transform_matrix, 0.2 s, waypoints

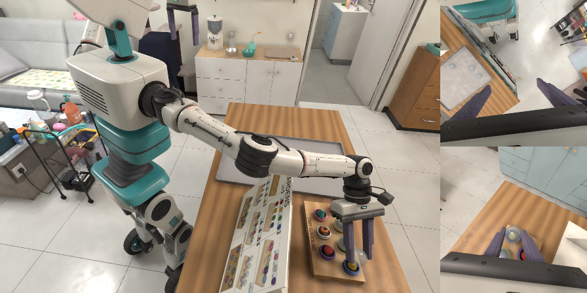R 168 -843 102, -34 -41 -85, -77 64 1, 44. L 432 89 468, 0 0 -100, 0 100 0, 128. Base. Camera -345 -760 781, 60 50 -63, 64 -77 0
right matrix: -0.535 -0.772 -0.342 0.168 -0.657 0.635 -0.407 -0.843 0.532 0.007 -0.847 0.102; gripper: 0.044
left matrix: -1.000 -0.001 -0.001 0.432 -0.001 1.000 0.000 0.089 0.001 0.000 -1.000 0.468; gripper: 0.128
base: 0.000 0.000 0.000

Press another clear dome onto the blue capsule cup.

right matrix: -0.535 -0.773 -0.341 0.167 -0.657 0.634 -0.407 -0.843 0.531 0.006 -0.848 0.095; gripper: 0.034
left matrix: -1.000 -0.001 0.000 0.431 -0.001 1.000 0.000 0.089 0.000 0.000 -1.000 0.468
